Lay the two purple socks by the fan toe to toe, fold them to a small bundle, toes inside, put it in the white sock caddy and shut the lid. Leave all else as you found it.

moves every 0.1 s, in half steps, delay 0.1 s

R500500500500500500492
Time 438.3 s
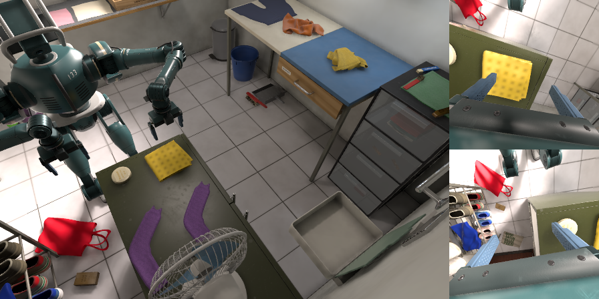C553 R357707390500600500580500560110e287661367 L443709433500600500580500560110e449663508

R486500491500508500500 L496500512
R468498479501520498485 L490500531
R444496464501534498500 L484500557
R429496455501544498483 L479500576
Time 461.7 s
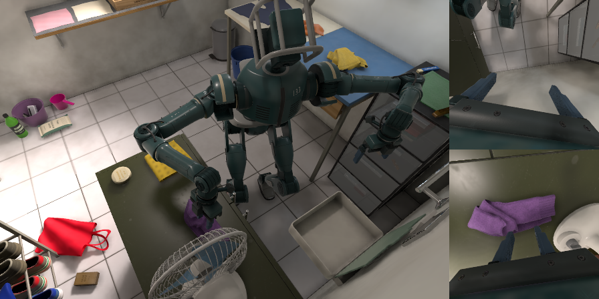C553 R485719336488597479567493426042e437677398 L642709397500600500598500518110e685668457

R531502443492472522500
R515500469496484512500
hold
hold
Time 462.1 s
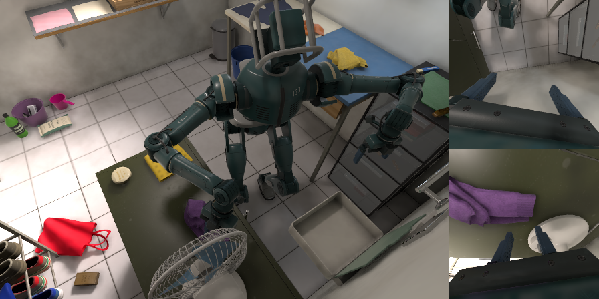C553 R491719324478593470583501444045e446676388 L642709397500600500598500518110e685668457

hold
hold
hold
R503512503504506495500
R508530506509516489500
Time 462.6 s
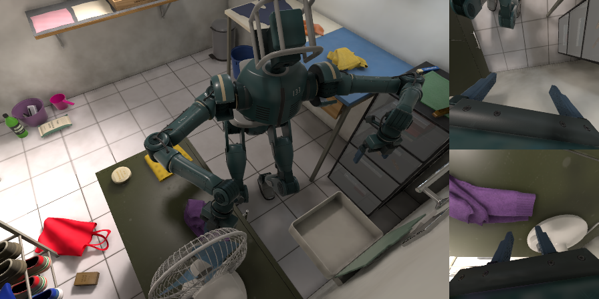C553 R491719324479593470583501444045e446677388 L642709397500600500598500518110e685668457

R512544507514522483500
R514550509517526483500
R512550510518526484500
R512548510518526484500
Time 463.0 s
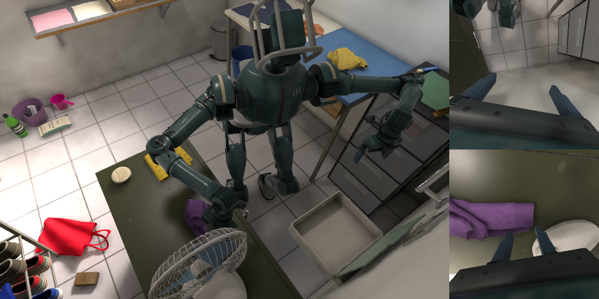C553 R493727325485597481574499432045e448680387 L642709397500600500598500518110e685668457

R509538508513520487500
R505522504
R502508501501502498490
R502508501500500500490
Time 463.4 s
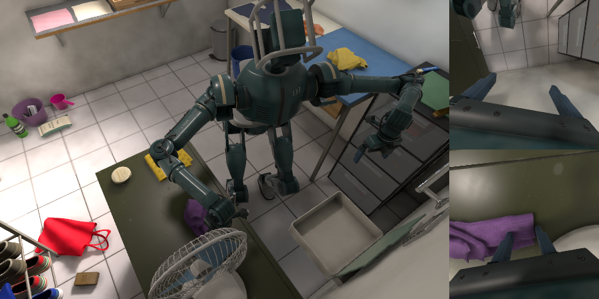C553 R495735327491599492564499423045e449683386 L642709397500600500598500518110e685668457

R502508501500500500490
R500508500500498500490
R500508500500498500490
R500508500500500500490
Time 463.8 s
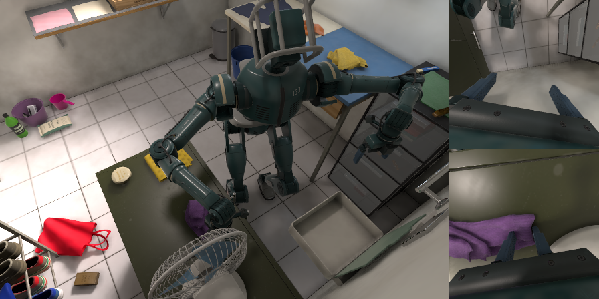C553 R495735327491599492564500423033e449683386 L642709397500600500598500518110e685668457

R500508500500500500490
R500508500500500500490
R500508500500498500492
R500508500500498500493
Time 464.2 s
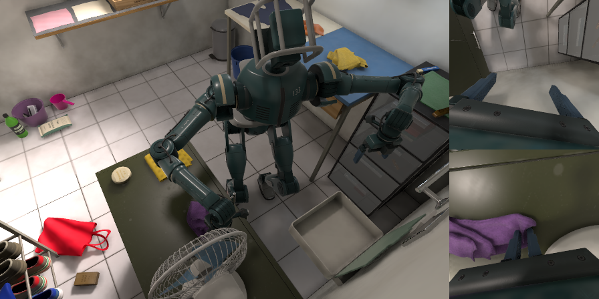C553 R495735327491599493563500423009e449683386 L642709397500600500598500518110e685668457

R500508500
hold
hold
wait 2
R495484506500502500500
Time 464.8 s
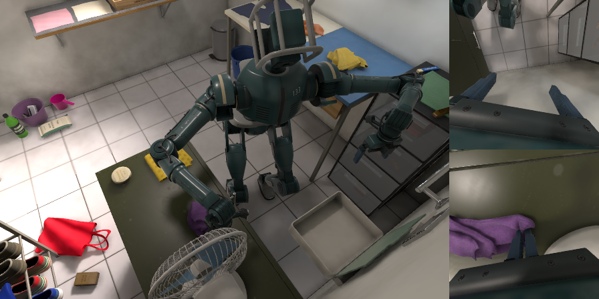C553 R495735327491599492564500423006e449683386 L642709397500600500598500518110e685668457

R491458514498504499500
R488432518496506499490
R483418524497508497500
R474424535498512496500
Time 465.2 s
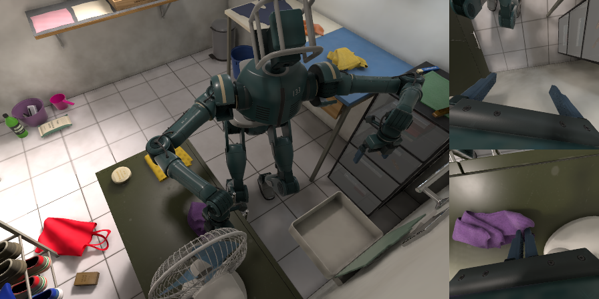C553 R493725330492599491561498421005e447680388 L642709397500600500598500518110e685668457

R463436545497516495500
R454462556495522493500
R450486565496526492500
R452510562496524492500
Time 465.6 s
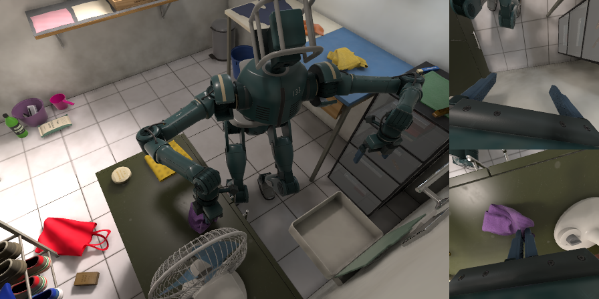C553 R485713340495599488550493414005e438676396 L642709397500600500598501518110e685668457

R458526551496520492500
R467540540497516495500
R473550533498514496500
R480552525500512497500
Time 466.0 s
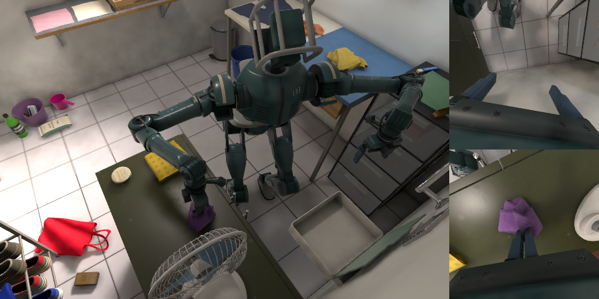C553 R477719350498599486537488408005e428677410 L642709397500600500598501518110e685668457

R485546519500508497520
R491526511500504497500
hold
hold
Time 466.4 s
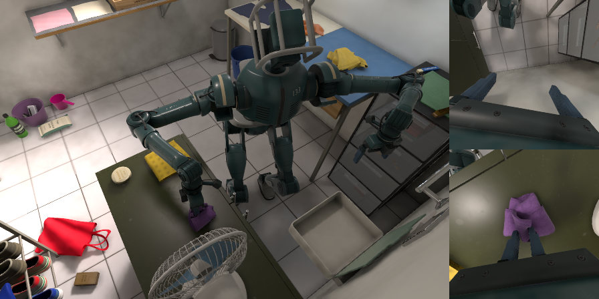C553 R474727354499599486532487406025e425678417 L642709397500600500598500518110e685668457

R499498502
R496490515
R494480526500500500509
R495466522499496502500
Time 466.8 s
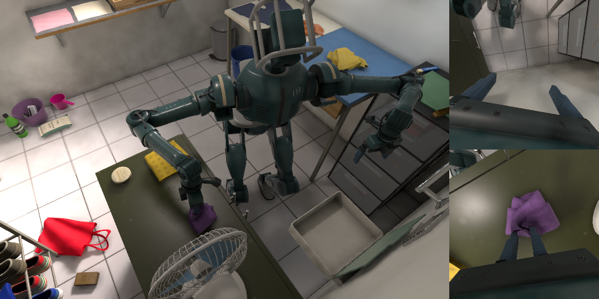C553 R473725356499599486532487406028e423677419 L642709397500600500598500518110e685668457

R498456509499488502519
R501462493500470503500
R504474485501450506517
R504486483501438508500
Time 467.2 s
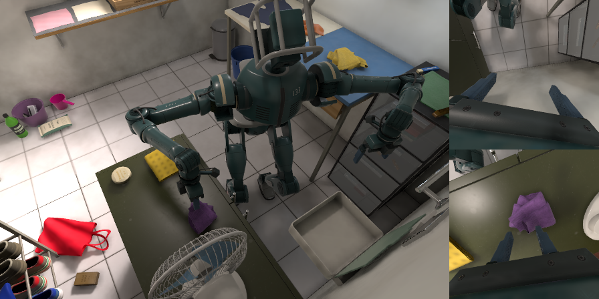C553 R473717356499599485551488415056e424676419 L642709397500600500598500518110e685668457

R505492484501432508518e505496484
R505494484501430508500e504494485
R504496483499428507518
R504498483498426509500
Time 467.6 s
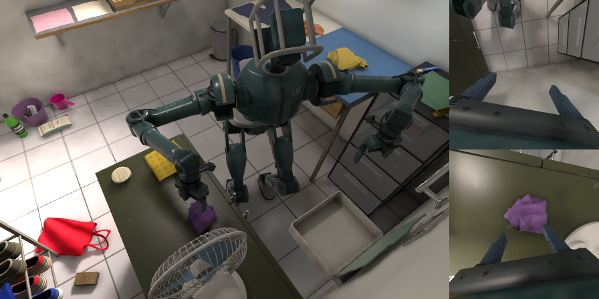C553 R474716353501599486587492451083e425676416 L642709397500600500598500518110e685668457

R505498484498426509518
R505498484498428509500
R503498484498428509513
R503498487496436507500
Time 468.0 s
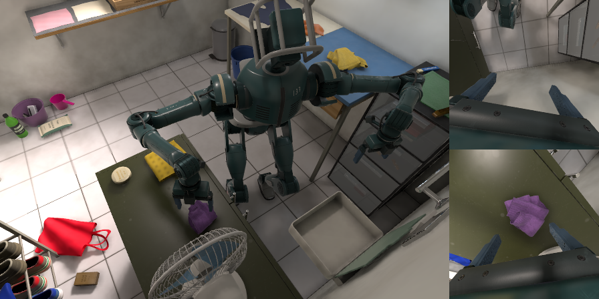C553 R475715349502599486600497495105e426676413 L642709397500600500598500518110e685668457

R503498490498448506500
R502498494500470503500
R501500496500490500500
hold
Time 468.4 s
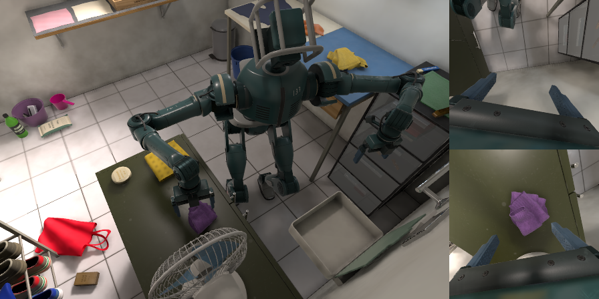C553 R476715348504599486597500526109e427676412 L642709397500600500598500518110e685668457

R500500500
R500502503500498500500
R506514508500488500500
R513528513500478500500
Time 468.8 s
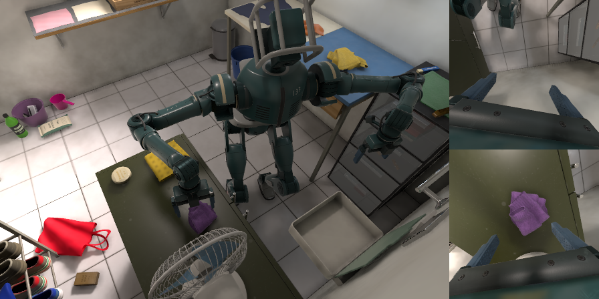C553 R476715348504599486596500527109e427676412 L642709397500600500598500518110e685668457

R516542515499474502500
R514552517499474502500
R510554510500484500500
R503552503
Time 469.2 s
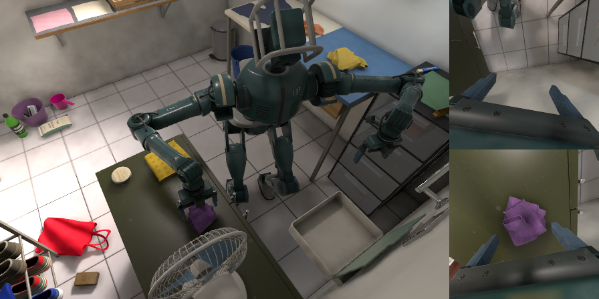C553 R479726351506599487589501545109e426678414 L642709397500600500598500518110e685668457

R500548500
R499540502500500500460
R500522500500500500460
R500506500500500500460
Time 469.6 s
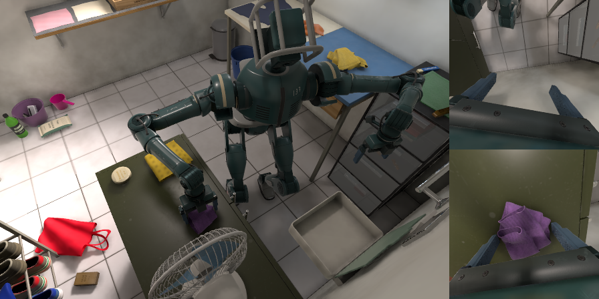C553 R479734351506599487589500545099e426680415 L642709397500600500598500518110e685668457

R500498500500500500460
R500498500500500500460
R500498500500500500460
R500500500500500500460
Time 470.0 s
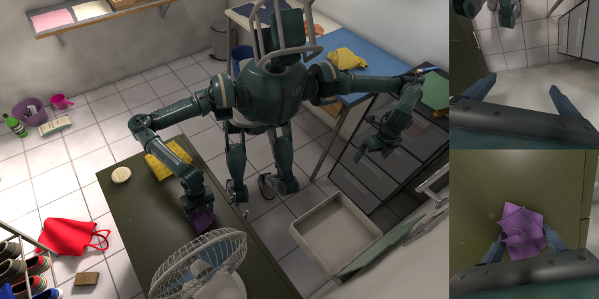C553 R479734351506599487589500545068e426680414 L642709397500600500598500518110e685668457

R500500500500500500460
R500500500500500500460
hold
hold
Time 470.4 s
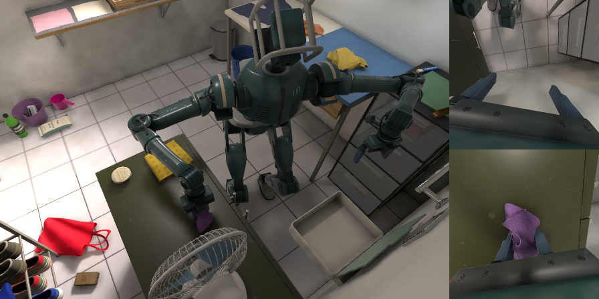C553 R479734351506599487589500545032e426680414 L642709397500600500598500518110e685668457

hold
R500502500500500500492
R500502500
R500502500500500500493
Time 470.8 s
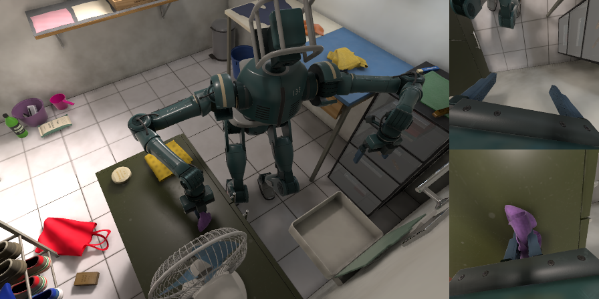C553 R479734351506599487589500545014e426680414 L642709397500600500598500518110e685668457

R500502500500500500493
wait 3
R500500500
R500498500500500500504
R500482500
R500456500
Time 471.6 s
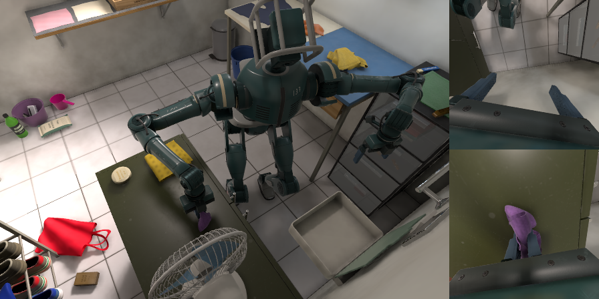C553 R479733351506599487589500545013e426680415 L642709397500600500598500518110e685668457

R500424500
R503402500
R517394495501502498500
R535390492501504498500
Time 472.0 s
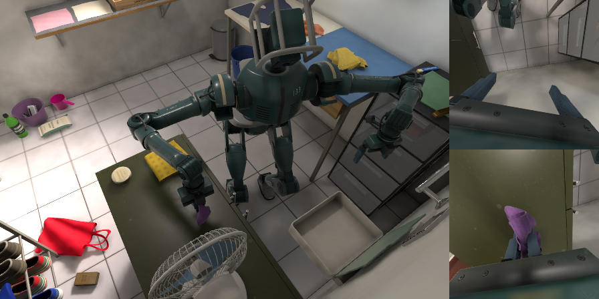C553 R480717351506599487589500545013e426678414 L642709397500600500598500518110e685668457

R565408486501508498500
R592430482500512497500
R609458478501516496500e566482419
R614474474499518494500e572480425
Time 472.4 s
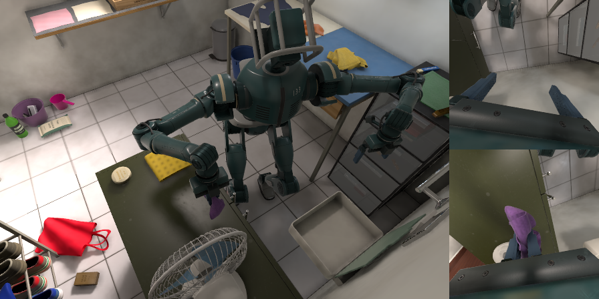C553 R495699348507599487592498539013e435675400 L642709397500600500598500518110e685668457

R620484474499518494500
R622488474499518494500e586484433
R622488474501518493500e584470445
R621490475501518493500e589468451
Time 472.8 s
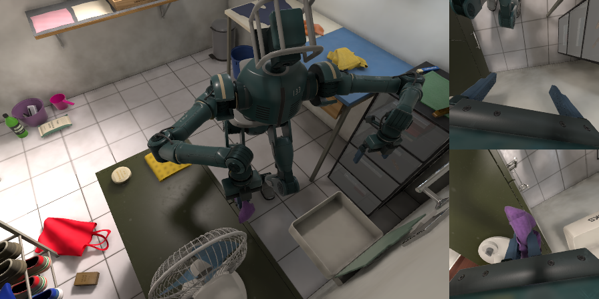C553 R520696342509599486596495526013e451671385 L642709397500600500598500518110e685668457

R618490475499518494500
R620490474499518494500
R620488474498518493500
R620488474499518492500
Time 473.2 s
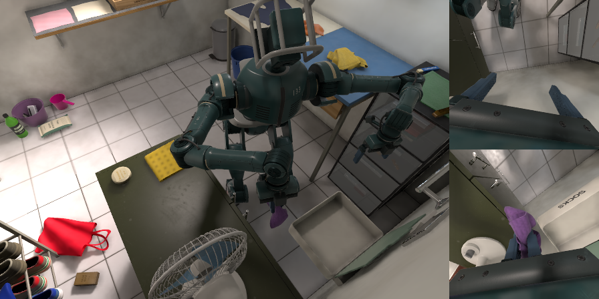C553 R548693336511598485599491512012e478664374 L642709397500600500598500518110e685668457

R618490473501518493500
R620490474499518494500
R621488475499518494500
R614488474498518493500
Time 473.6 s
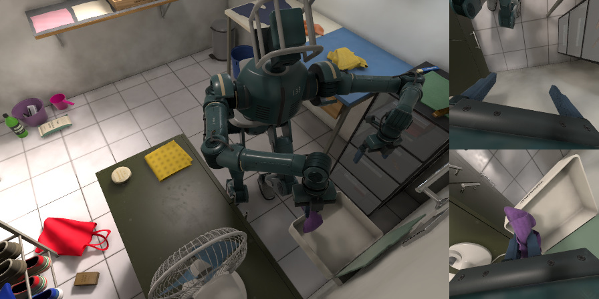C553 R570691332513598484599487501012e496661372 L642709397500600500598500518110e685668457

R603490475498516493500
R585492479499512494500
R550496486498508496500
R519498492
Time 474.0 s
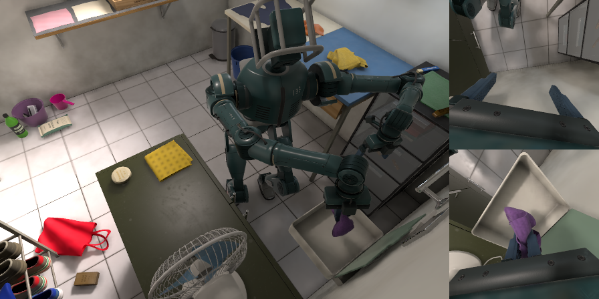C553 R590689328514598483598484491012e521657377 L642709397500600500598500518110e685668457

hold
hold
hold
hold
hold
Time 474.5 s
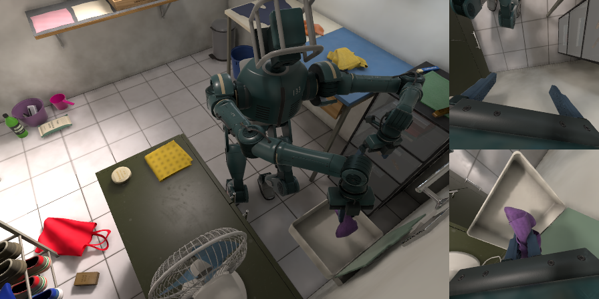C553 R591689327515597482598483491012e524657378 L642709397500600500598500518110e685668457

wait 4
R498524499
R497548500501502498500
R497566500
R497570500
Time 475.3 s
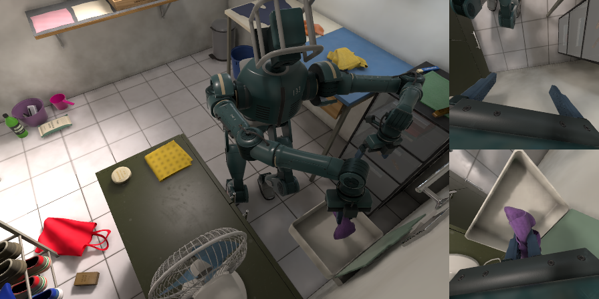C553 R591694327515597482598483491012e522660377 L642709397500600500598500518110e685668457

R497574500
R497570497
R498566499
R497558500502500501540
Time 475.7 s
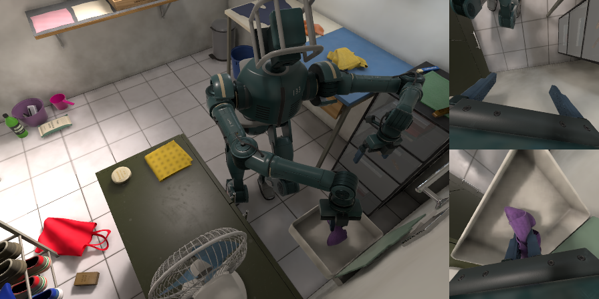C553 R590709327515597482598483490012e518668374 L642709397500600500598500518110e685668457

R497532500502500501540
R500508500500500500540
R500498500500500500540
R500498500500500500540
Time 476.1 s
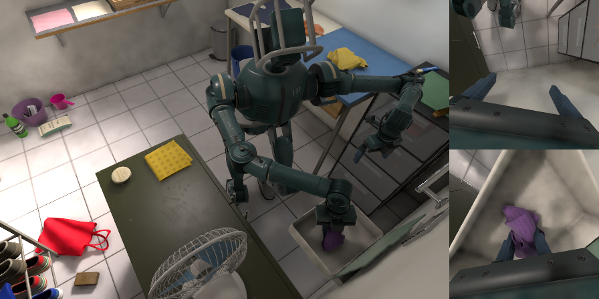C553 R590717327515597483598483490039e517672374 L642709397500600500598500518110e685668457

R500500500500500500532
R500496500
R497478503
R498452506498502499504
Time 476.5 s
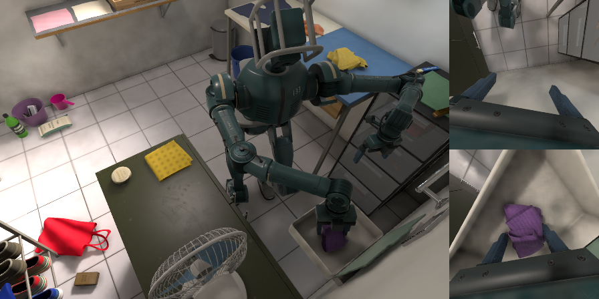C553 R590716327515597483598483491075e517672374 L642709397500600500598500518110e685668457

R498422506497504497500
R499398502492510491495
R509388486479524478500
R518394468469538465495
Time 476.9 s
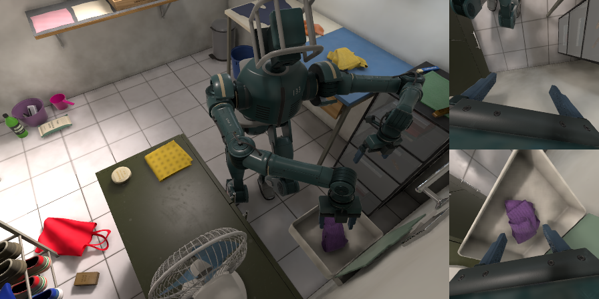C553 R590701328517596479597480487074e516664374 L642709397500600500598500518110e685668457

R526404459464544452500
R527418455463544447494e467496493
R528422453464542442500
R528424456468538438495
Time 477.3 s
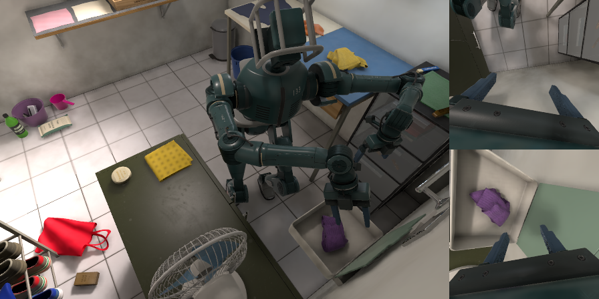C553 R594681320534579449579446470063e508659373 L642709397500600500598500518110e685668457

R527420457469534433500
R524424461472528433497
R522432464475522439500
R517446473481514451500
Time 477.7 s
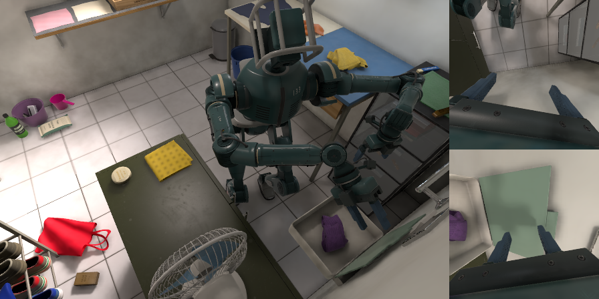C553 R600662310549541423532409472055e505662372 L642709397500600500598500518110e685668457

R510470485488506470500
R502490494
hold
R500500500
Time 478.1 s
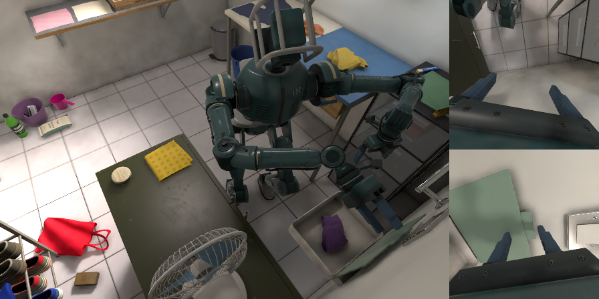C553 R602657307551526418513403478055e505664372 L642709397500600500598500518110e685668457

R501500498
R506502489499502502500
R512506482
R516508480
R516508480500502500497
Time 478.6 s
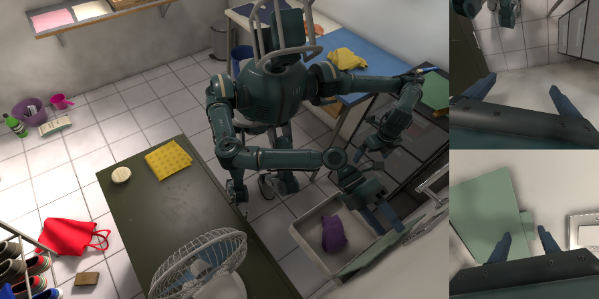C553 R603657305550526418514403478055e507664372 L642709397500600500598500518110e685668457

R509506486
R504504495
R498502499500500500497
hold
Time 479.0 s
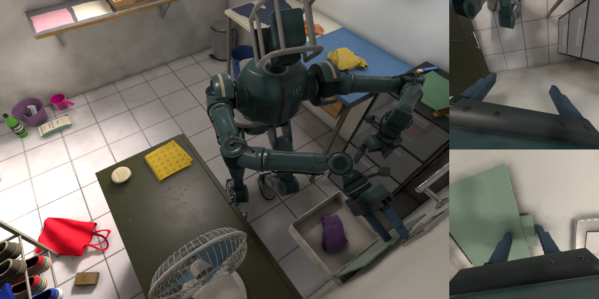C553 R606659302550526417513403478052e510665373 L642709397500600500598500518110e685668457

R500500500500500500497
hold
R500500500500500500497
R499500502
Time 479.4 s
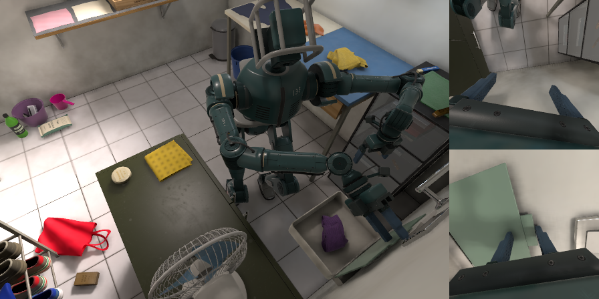C553 R606659302550526417513403478046e510665373 L642709397500600500598500518110e685668457

R493502512498500499497
R485502524497500497500
R479506535
R478510539
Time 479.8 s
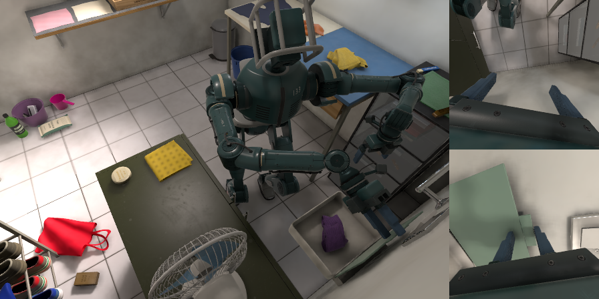C553 R604658305550524417512403480041e508665372 L642709397500600500598500518110e685668457

R480512538503500503500
R481516536506500505504
R476522542512498507500
R470528553516498508500
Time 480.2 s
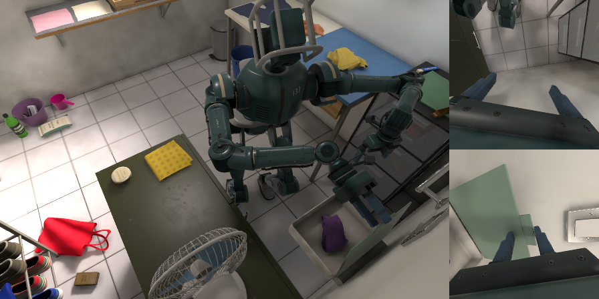C553 R599659313549524416513403479044e501666371 L642709397500600500598500518110e685668457

R462536565521500512500
R458546574521500515500
R453556580521500515500
R450560583520500511500
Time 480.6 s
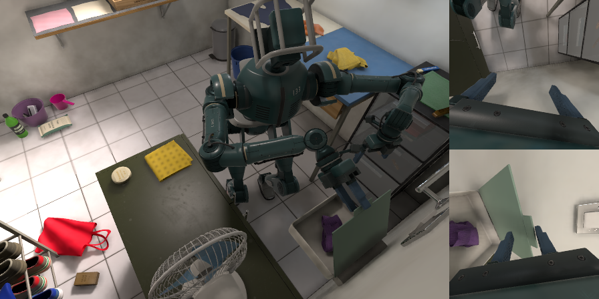C553 R591665326547538420520407468045e493665371 L642709397500600500598501518110e685668457

R455572574518500510500
R463586561515500510500
R475590544512500507500
R480590530511500506500
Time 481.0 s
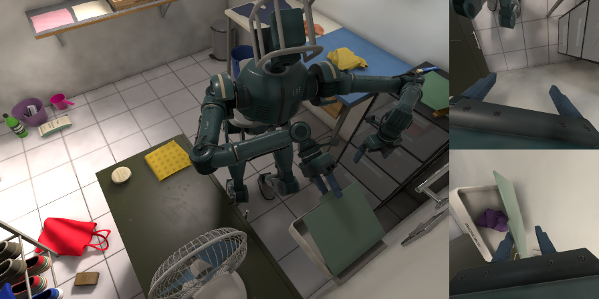C553 R582679341544550426526413457045e486670371 L642709397500600500598501518110e685668457

R488578518509500505500
R493560512506500505500
R496548507
R497538503502500501500
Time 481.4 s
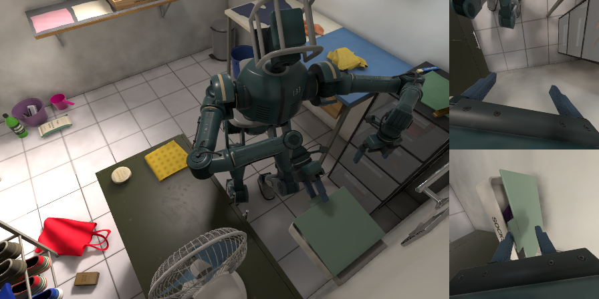C553 R579697346542556429529417452045e483678372 L642709397500600500598500518110e685668457

R500526500
R500514500
R500508500
R500508500502500501500
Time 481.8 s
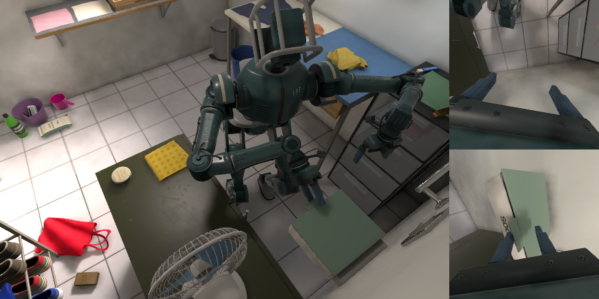C553 R579701346542557429530418452045e483680372 L642709397500600500598500518110e685668457

R500508500
R499508502
R497508503
R495508509
